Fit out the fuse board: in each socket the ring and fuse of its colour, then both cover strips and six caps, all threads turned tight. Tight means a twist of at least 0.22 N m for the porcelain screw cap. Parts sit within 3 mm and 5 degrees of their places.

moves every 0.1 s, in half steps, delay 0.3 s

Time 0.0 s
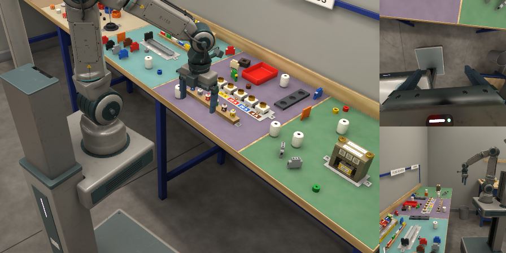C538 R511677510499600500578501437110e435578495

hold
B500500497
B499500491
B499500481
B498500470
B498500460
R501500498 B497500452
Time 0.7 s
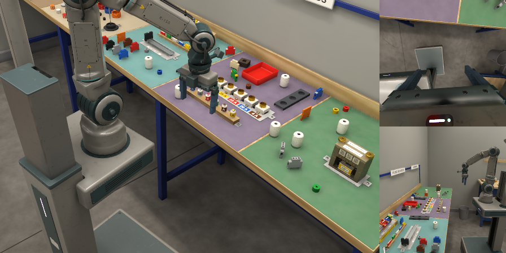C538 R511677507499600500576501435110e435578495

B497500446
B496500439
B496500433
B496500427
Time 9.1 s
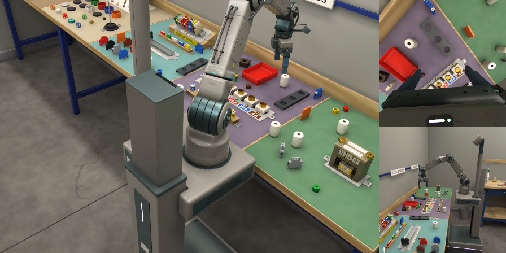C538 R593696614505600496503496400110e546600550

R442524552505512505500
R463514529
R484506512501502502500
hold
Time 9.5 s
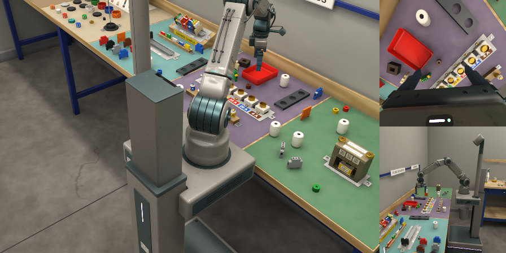C538 R576704631501600499492499400110e543608559

hold
hold
hold
hold
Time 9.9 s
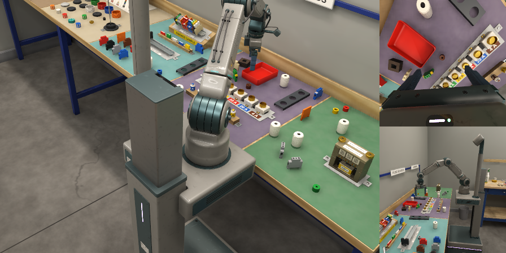C538 R574705632500600500491500400110e543609560

R500526500500476500460
R500552500501452498460
R499572502498442499460
R500576500498444499500
R500578500500456500500
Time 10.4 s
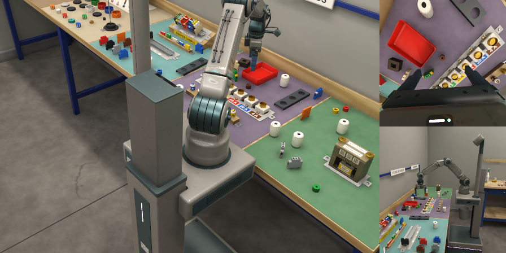C538 R574711632500600500508500400110e544610561

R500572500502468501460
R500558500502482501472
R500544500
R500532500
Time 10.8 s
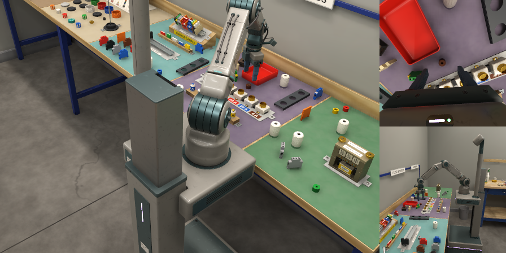C538 R574725633500600499539499408067e549618566

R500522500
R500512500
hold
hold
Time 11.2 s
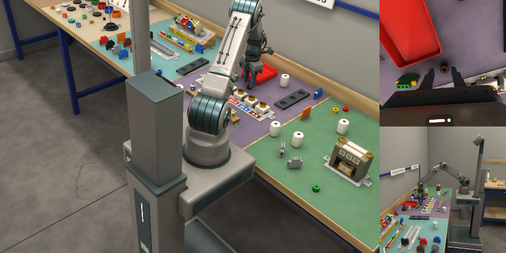C538 R574733633500600500544500410042e550621568

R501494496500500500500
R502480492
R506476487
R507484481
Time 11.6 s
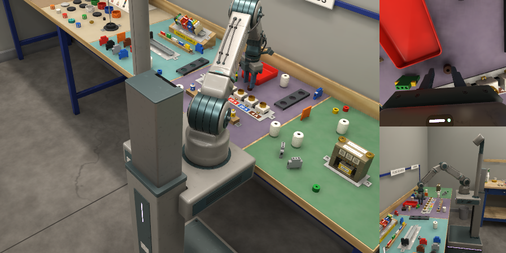C538 R574733633501600499544499410042e550621568

R506494487
hold
hold
hold
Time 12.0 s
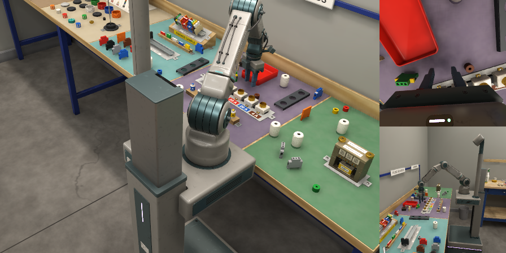C538 R575730630501600500544499410042e550618565

R501472498
R503448490
R513450462500494500500
R522472436500486500500
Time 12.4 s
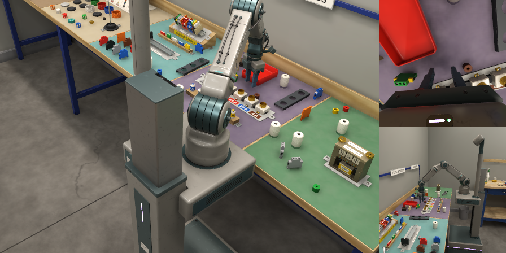C538 R575726629501600500544500410042e550616564

R525488434500482500500
R520496445498480499500
R513502462498480499500
R508502473500482500500
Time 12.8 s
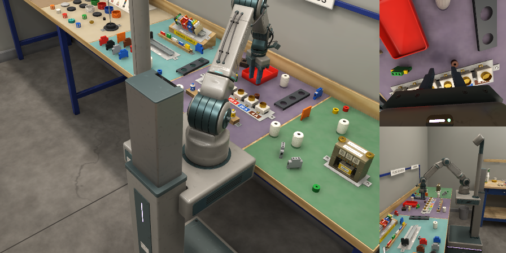C538 R579720617501600500552500415042e551608555

R506500485500488500500
hold
hold
hold
